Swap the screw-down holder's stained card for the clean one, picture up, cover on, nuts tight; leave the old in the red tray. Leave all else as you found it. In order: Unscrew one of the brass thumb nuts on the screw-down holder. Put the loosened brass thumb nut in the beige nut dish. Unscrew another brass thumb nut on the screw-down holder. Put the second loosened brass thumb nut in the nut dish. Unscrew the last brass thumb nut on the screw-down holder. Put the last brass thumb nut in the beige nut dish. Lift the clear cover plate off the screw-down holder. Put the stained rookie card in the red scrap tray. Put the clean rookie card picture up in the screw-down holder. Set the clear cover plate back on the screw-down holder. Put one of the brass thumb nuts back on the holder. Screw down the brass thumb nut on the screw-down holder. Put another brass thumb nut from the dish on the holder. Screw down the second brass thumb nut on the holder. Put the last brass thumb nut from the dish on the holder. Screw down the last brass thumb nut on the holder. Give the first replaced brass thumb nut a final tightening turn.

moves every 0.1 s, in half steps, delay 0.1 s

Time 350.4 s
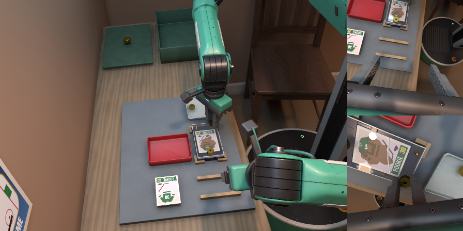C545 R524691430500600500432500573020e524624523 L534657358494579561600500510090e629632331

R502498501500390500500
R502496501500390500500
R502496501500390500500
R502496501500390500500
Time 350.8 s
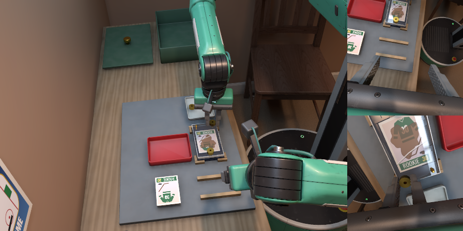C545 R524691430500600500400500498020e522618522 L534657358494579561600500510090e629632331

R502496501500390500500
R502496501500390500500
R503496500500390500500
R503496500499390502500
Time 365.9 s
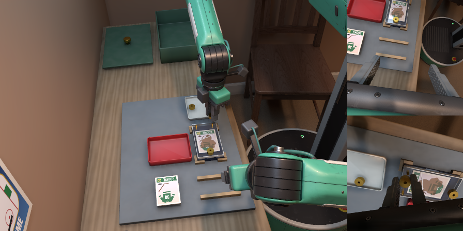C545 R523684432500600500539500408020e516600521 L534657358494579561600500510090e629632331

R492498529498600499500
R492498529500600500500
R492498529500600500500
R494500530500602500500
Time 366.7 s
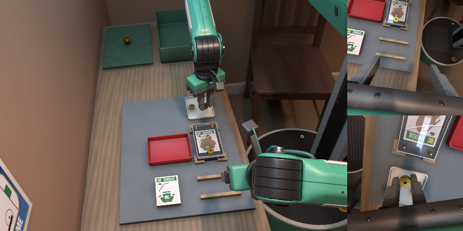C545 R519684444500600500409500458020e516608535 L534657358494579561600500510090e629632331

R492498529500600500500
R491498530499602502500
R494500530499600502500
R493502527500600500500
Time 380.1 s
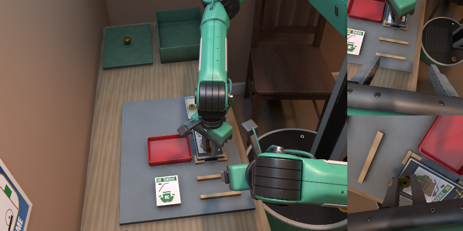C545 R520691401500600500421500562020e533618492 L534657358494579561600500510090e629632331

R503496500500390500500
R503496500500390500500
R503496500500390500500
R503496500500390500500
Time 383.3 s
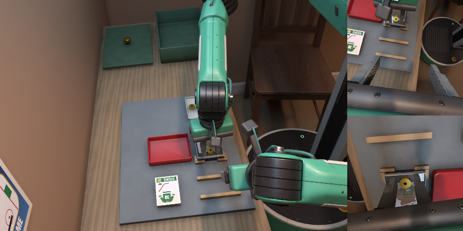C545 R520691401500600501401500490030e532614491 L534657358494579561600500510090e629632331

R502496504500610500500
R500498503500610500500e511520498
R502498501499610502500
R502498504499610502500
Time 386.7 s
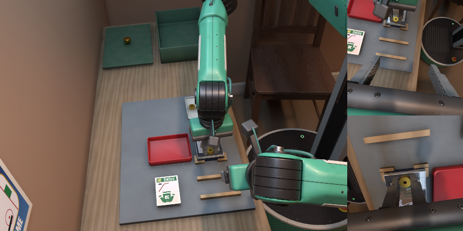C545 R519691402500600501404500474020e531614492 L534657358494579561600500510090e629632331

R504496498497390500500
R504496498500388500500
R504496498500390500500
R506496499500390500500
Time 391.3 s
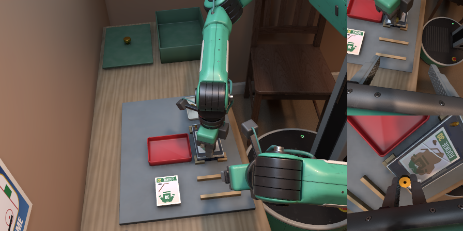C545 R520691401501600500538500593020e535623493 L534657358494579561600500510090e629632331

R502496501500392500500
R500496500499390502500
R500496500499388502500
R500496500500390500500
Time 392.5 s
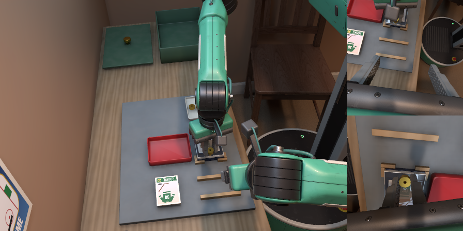C545 R519691402500600501411500454020e531613491 L534657358494579561600500510090e629632331

R504496498498390499500
R506496499500390500500
R506496499500390500500
R506496499500390500500
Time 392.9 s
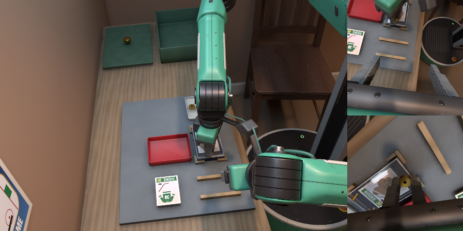C545 R519691401500600500475500403020e530610491 L534657358494579561600500510090e629632331

R506496499500390500500
R506496499500392500500
R504496501500392500500
R504496501500398500500
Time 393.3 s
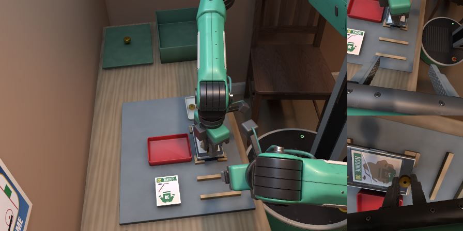C545 R519691401500600500555500416020e530608491 L534657358494579561600500510090e629632331

R504496501500436500500
R503498502500478500500
R503498502
R503498502500500500500
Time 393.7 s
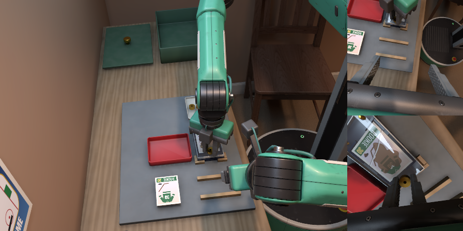C545 R520691401500600500588500452020e529607490 L534657358494579561600500510090e629632331

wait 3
R502496501
R502492501
R502488501500502500500
R502490501
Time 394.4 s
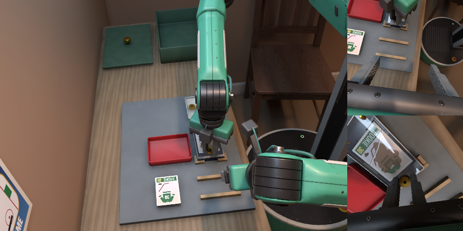C545 R520690401500600500588500452020e529607490 L534657358494579561600500510090e629632331

hold
hold
R501488506500528500500
R501478506500558500500
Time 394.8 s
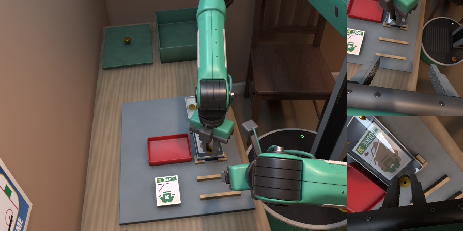C545 R520689401500600500586500449020e529606490 L534657358494579561600500510090e629632331

R502476514498582499500e492502514
R503480527498598499500e486506527
R502488546500606500500e479506544
R500494559500608500500e477508554
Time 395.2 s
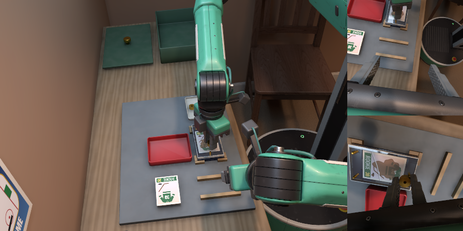C545 R520685404500600500546500411020e527606494 L534657358494579561600500510090e629632331

R501498564500608500500e478512560
R503498566500608500500
R503498566500608500500
R503498566500608500500
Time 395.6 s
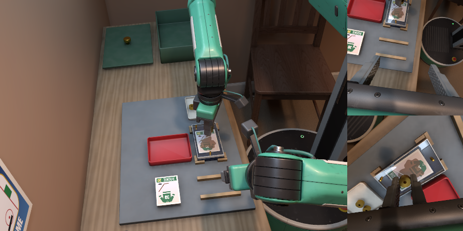C545 R520684419500600500457500410020e521608508 L534657358494579561600500510090e629632331

R503500566500608500500
R503500566500608500500
R503498566500608500500
R503498566500608500500
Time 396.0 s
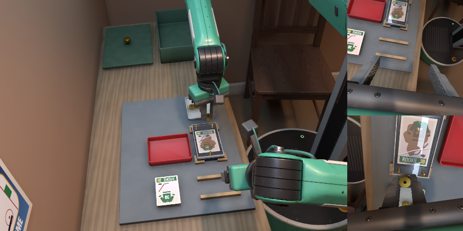C545 R520685433500600500404500471020e518611523 L534657358494579561600500510090e629632331

R503500566500608500500e506530565
R503500566500610500500e510534566
R503500566500610500500
R502504560500606500500
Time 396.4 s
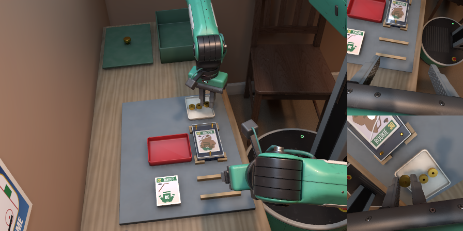C545 R520685447500600500414500551020e519617538 L534657358494579561600500510090e629632331

R501514547500606500500
R503522531500598500500
R503522517500576500500
R501518506502550501500
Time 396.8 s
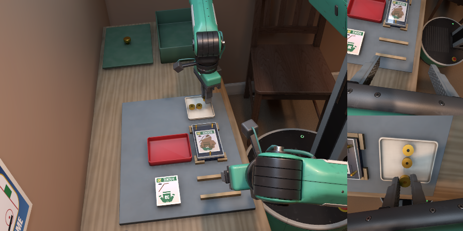C545 R521688456501600500472500596020e523625548 L534657358494579561600500510090e629632331

R502510501500526503500
R502502501
hold
hold
R502508504498500499500
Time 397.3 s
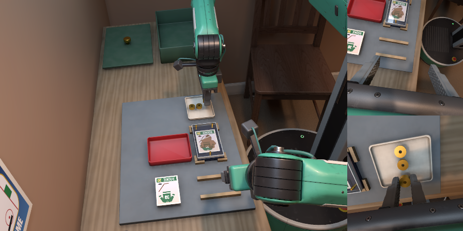C545 R521690456500600500489500599020e525628549 L534657358494579561600500510090e629632331

R502520504
R500522503500502500500
R502516501
R503512500
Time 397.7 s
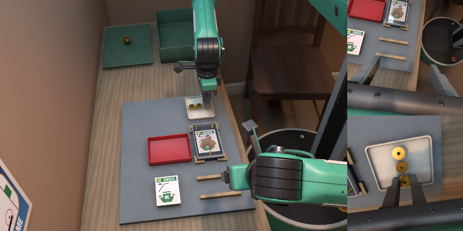C545 R521694456500600500490500600020e526630549 L534657358494579561600500510090e629632331

R502506501
R502502504
R502502504500500500512
hold
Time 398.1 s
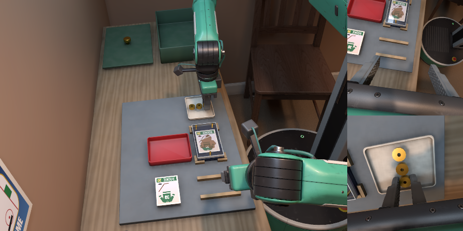C545 R521696456500600500490500600020e527631549 L534657358494579561600500510090e629632331

hold
hold
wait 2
R502472501
R500448500499498502500
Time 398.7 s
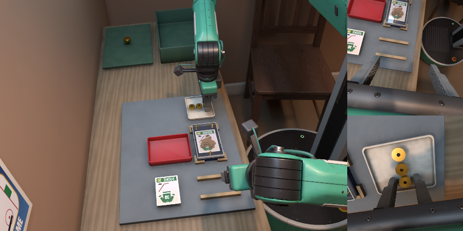C545 R521696456500600500490500600032e527631549 L534657358494579561600500510090e629632331

R498444489498484506500
R496454478498470510540
R497470469497460515540
R495488465496456517540
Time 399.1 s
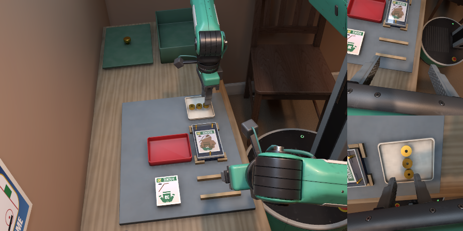C545 R520686453496600499479501598033e524626547 L534657358494579561600500510090e629632331

R495496462493454517529
R494496464490454518500
R495496465490456515500
R497496462488456514500
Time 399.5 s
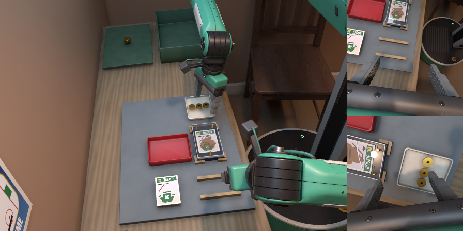C545 R519684445485598490446500584084e522622543 L534657358494579561600500510090e629632331

R497496459487454515500
R499496460486454512500
R497496462485454511500
R499496460483454510500
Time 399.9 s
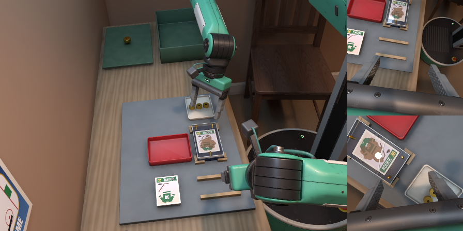C545 R518684436481595475421500561084e521620542 L534657358494579561600500510090e629632331

R500496461483456507500
R502496462483454507500
R502494462481454506500
R503494461481454503500e496490492
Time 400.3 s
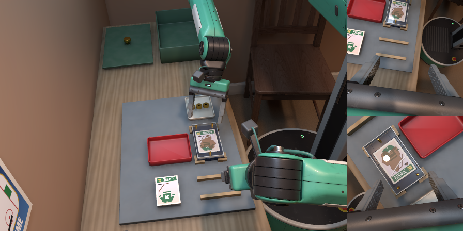C545 R517684428486590460406500534084e520620542 L534657358494579561600500510090e629632331

R504496459482454502500
R504500459483458500500
R504512466488472499500
R506518475494486501500
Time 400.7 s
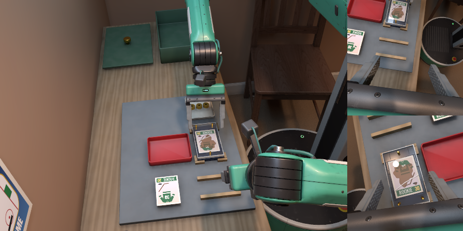C545 R518683417502583444400501496084e520618540 L534657358494579561600500510090e629632331

R505512486497494500500
R502502497
hold
hold
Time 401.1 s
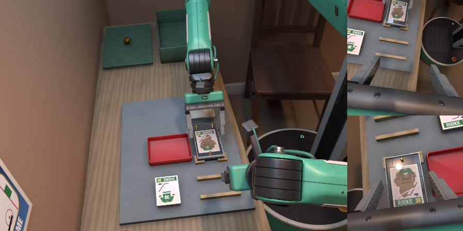C545 R518686413506581442401500490084e521620536 L534657358494579561600500510090e629632331

R505514503
R505528503
R505532503
R502524504
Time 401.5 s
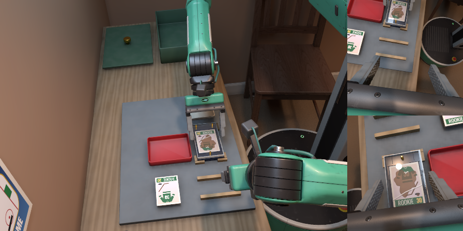C545 R519689413507581442401501490084e522622536 L534657358494579561600500510090e629632331

R502512504
hold
hold
R502498501500500500493
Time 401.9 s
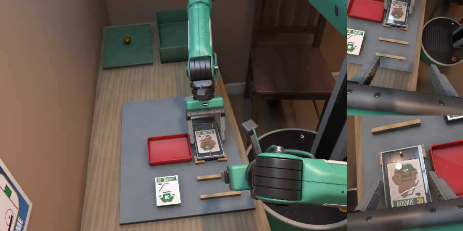C545 R519693414506581442401500490084e523624536 L534657358494579561600500510090e629632331

hold
hold
R502498504499500502493
hold
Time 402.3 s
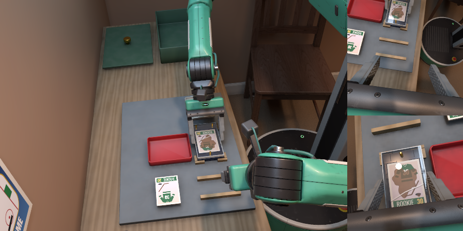C545 R519693414506581442401501490078e523624536 L534657358494579561600500510090e629632331

hold
hold
hold
R502486501 L502498501500500500488
R502470501
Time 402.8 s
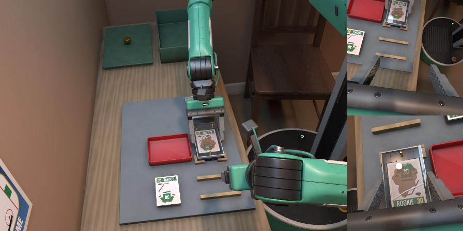C545 R519693414506581442401500490078e523624536 L534657358494579561600500510090e629632331

R502458501 L502496504
R501452506 L501498508
R499448526 L496504524
R495448553 L490512546497500500500
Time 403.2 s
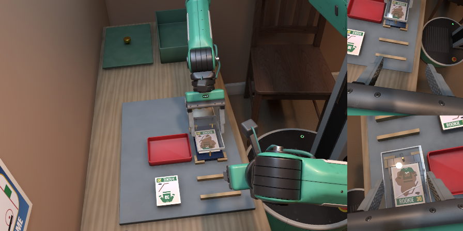C545 R519684415506581441401500490078e521620538 L534657359494579561600500510078e629632332

R493464576e491470569 L481520572
R492480592 L475528592496498499500
R491490596 L471530601494498501500
R493490595 L471532604494500501500e455546540
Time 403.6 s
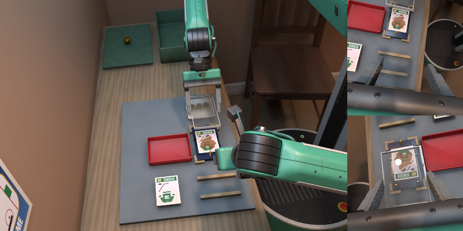C545 R517677432506581441400500490078e519614553 L529663376494581559599500510078e624637335

R493490590 L472532603496500499500e452546545
R494490586 L472532603496498499500e451542549
R496492568 L473536601e455540551
R498496545 L476542598496500502500e457538551
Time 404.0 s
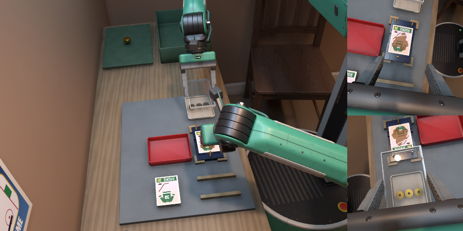C545 R515676451506581441400500490078e523611572 L522670398494583556599500511078e615646345

R500498522 L483550581e470536547
R500498507 L488554562
L495546543
L499532526
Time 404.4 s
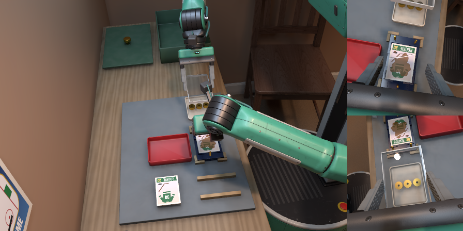C545 R514675455506581441401500490078e524610577 L519682415494584555599500510078e608654354

L502514511
L500504503
hold
L502498501498500499500
